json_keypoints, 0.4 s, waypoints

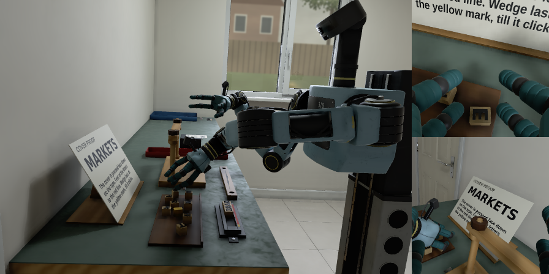R 453 -281 283, 67 74 -7, 74 -65 19, 112, tips 19 -66 131, 19 66 131, -19 66 131, -19 -66 131. L 552 -35 66, 76 21 -61, 27 -96 0, 33, tips 19 25 131, 19 -25 131, -19 -25 131, -19 24 131. Base. Camera 496 932 403, -4 -98 -19, -100 3 5
{"right": {"points": [372.8, -369.4, 291.4, 404.4, -237.8, 270.7, 501.6, -323.2, 295.2], "thumb": [18.6, -65.8, 131.2], "index": [18.6, 65.7, 131.2], "middle": [-18.6, 65.7, 131.2], "ring": [-18.6, -65.7, 131.2]}, "left": {"points": [460.3, -59.9, 139.2, 558.7, -60.3, 65.6, 544.7, -9.3, 65.5], "thumb": [18.6, 24.6, 131.2], "index": [18.6, -24.5, 131.0], "middle": [-18.6, -24.6, 131.2], "ring": [-18.6, 24.3, 131.0]}, "base": [0.0, 0.0, 0.000]}

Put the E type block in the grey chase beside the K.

{"right": {"points": [373.0, -369.6, 291.3, 404.6, -238.1, 270.5, 501.8, -323.4, 295.2]}, "left": {"points": [459.8, -59.9, 120.4, 558.0, -60.1, 46.6, 543.9, -9.1, 46.6], "thumb": [18.6, 24.2, 131.5], "index": [18.6, -24.2, 131.2], "middle": [-18.6, -24.4, 131.4], "ring": [-18.6, 24.5, 131.3]}, "base": [-0.1, -0.1, 0.000]}
